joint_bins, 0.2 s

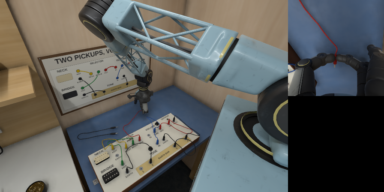R joints -1 77 -41 99 81 40 -46, 613 -322 28, 1 0 -100, 75 -66 1, 1, tips 0 -14 157, 30 102 173, 0 10 159, -30 108 170. Torso joints 777. Base. Camera 182 341 724, 44 -68 -59, -84 -55 2

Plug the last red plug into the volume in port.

127 128 127 128 128 129 128 0 128 128 128 128 127 128 128 128 128 128 128 128 127 128 128 128
